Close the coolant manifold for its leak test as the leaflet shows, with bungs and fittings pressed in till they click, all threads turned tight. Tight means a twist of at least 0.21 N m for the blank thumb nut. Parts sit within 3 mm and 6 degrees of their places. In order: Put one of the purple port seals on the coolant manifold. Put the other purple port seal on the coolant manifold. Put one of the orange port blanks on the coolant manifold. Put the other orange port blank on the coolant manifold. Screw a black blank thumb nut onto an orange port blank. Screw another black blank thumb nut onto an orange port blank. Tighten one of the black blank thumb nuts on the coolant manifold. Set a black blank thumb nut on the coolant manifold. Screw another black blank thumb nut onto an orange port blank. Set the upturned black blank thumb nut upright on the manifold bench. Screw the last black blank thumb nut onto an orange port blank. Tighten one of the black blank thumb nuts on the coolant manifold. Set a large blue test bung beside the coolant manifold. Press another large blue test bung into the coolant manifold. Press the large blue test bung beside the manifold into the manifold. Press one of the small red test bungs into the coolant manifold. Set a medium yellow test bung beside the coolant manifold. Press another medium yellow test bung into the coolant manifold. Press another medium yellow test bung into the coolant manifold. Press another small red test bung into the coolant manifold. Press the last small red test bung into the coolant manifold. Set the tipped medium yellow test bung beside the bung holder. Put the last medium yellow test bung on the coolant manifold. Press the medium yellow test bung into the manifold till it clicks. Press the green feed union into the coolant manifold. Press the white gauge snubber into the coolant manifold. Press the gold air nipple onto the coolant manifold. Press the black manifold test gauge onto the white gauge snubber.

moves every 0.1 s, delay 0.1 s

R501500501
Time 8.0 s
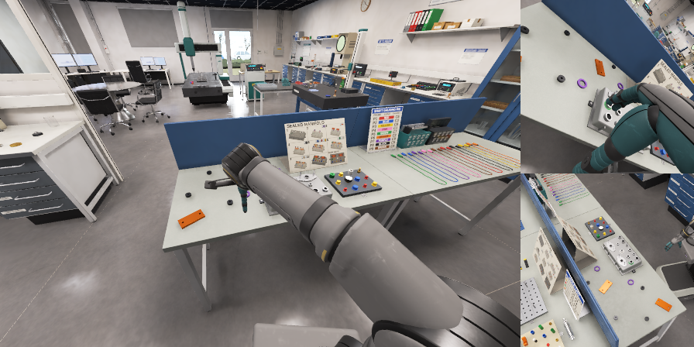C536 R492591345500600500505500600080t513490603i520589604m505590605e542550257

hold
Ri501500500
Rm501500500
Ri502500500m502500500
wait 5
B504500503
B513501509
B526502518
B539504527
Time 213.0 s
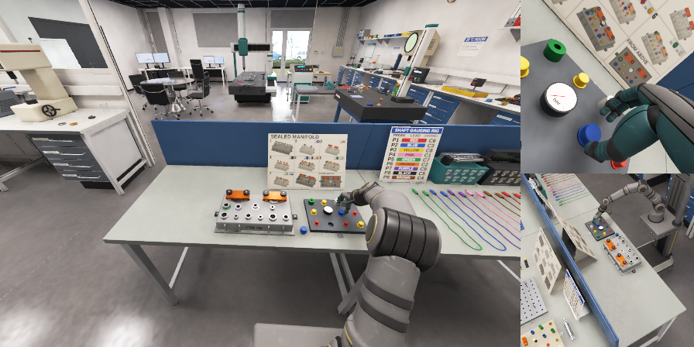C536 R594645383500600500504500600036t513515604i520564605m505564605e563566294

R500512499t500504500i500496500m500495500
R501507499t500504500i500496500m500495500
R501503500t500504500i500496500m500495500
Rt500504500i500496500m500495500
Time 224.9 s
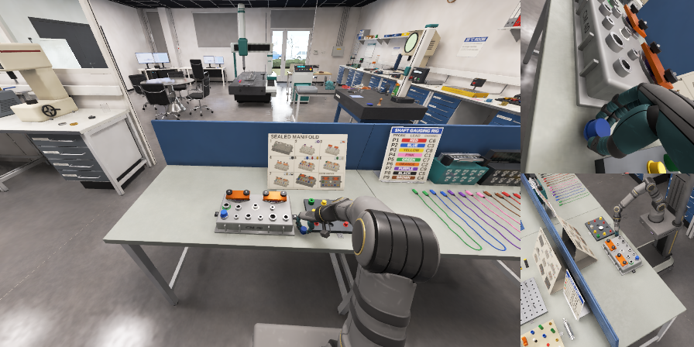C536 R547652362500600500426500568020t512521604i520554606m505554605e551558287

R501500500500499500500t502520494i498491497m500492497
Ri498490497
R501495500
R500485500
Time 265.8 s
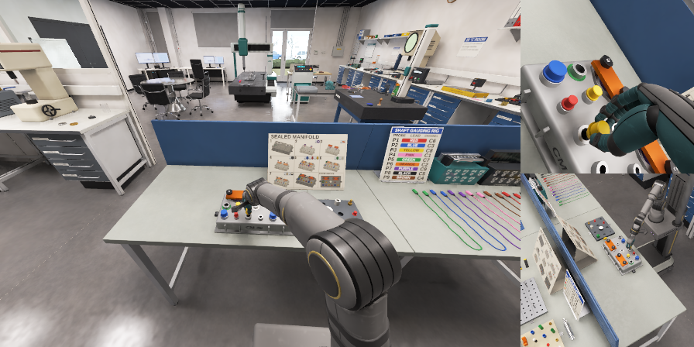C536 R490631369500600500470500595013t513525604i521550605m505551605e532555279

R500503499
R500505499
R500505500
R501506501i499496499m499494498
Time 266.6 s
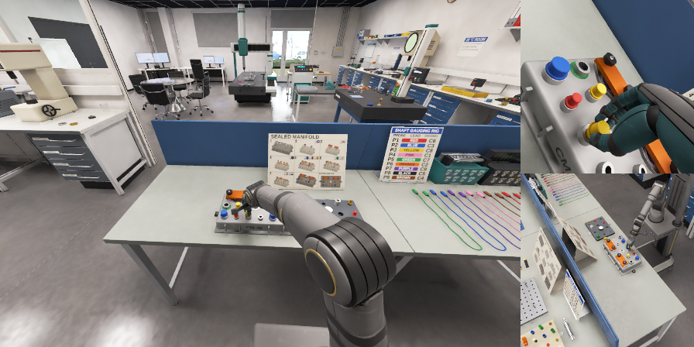C536 R490634369500600500469500595013t513525604i520550605m504551605e531556280

R501510499
R500512499t501511497i499495498m500495497
R500513498t501513496m500494497
R500513497i499495498
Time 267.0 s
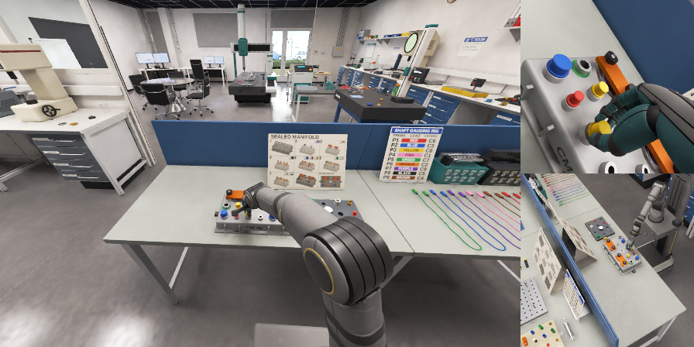C536 R489635370500600501470499595012t513525604i520549605m504550604e530556281

hold
R500509499t501513496i498494498
R501502501
R502499501
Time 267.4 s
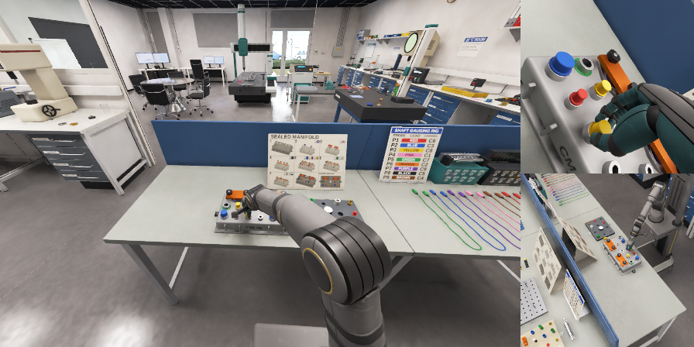C536 R489637369500600501469499595012t513526604i520550605m504551604e530556281

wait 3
Rt501510497i499495498m500495498
Rt500503499i500498499m500498499
R501499501t500499500i500501500m500501500
R501498501t500499500i500501500
R503491500t500499500i500502500m500502500
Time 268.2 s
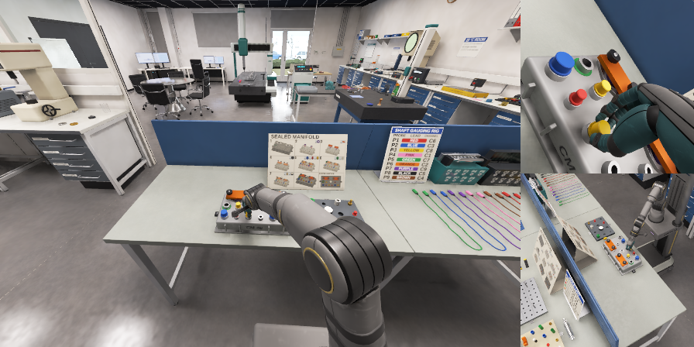C536 R490636369500600500469500595015t513524604i520551605m504552605e530556281

R508485500500501500500t500498500i500503500m500503500
R525481500500503500500t500494500i500508500m500506500
R544482499500506500500i499508500m500506500
R563483499500509500500t500497500i500506500m501505500
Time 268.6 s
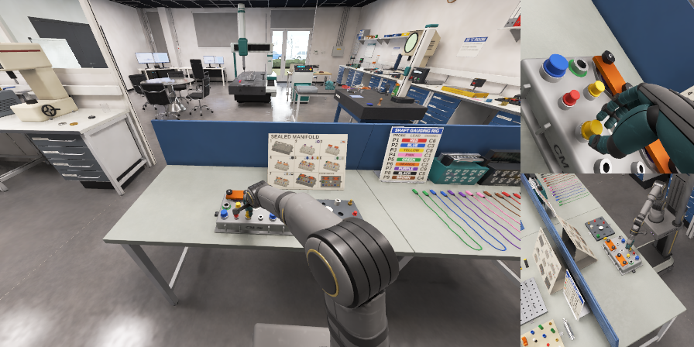C536 R494632369500600500471500596024t513520604i520557605m504557605e533554278

R575485499500511500500t500499500i500502500
R581487499500511500500
R583491499500512500500
R584497499500512500500
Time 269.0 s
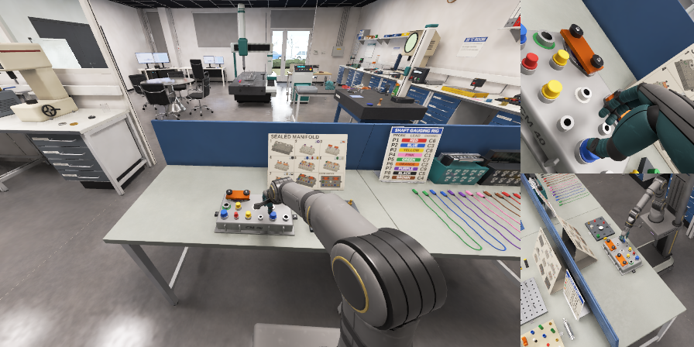C536 R517627369500600501482499598030t513518604i520561605m505560605e540552272

R584502499499512500500
R584508499499512499500
R583512499500512499500
R582517499500512499500
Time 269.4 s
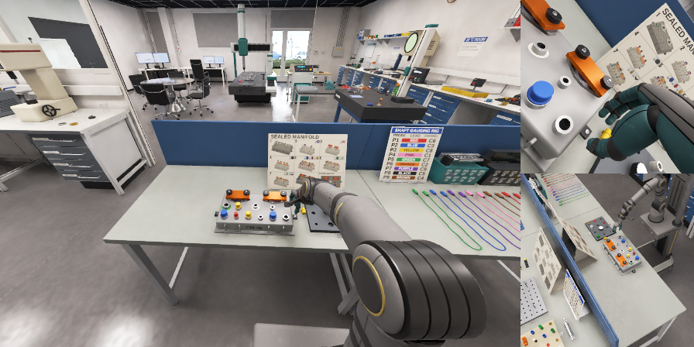C536 R543628369500600500495500600030t513518604i520561605m505560605e544551271

R581521499500512500500
R581523499500512500500
R580525499500512500500e515509525
R575525499500511499500
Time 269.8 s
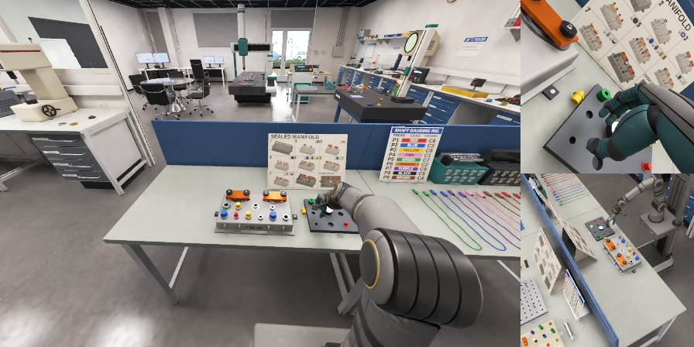C536 R569635368500600500509500600030t513518604i520561605m505560605e548553277

R568524499500510499500
R555520499500508499500
R540515499500506500500
R524509500
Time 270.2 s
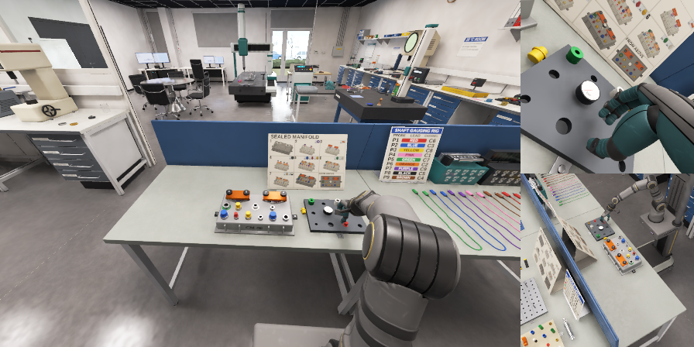C536 R588641368500600500518500598030t513518604i520561605m505560605e552556283

hold
hold
R501500500
hold
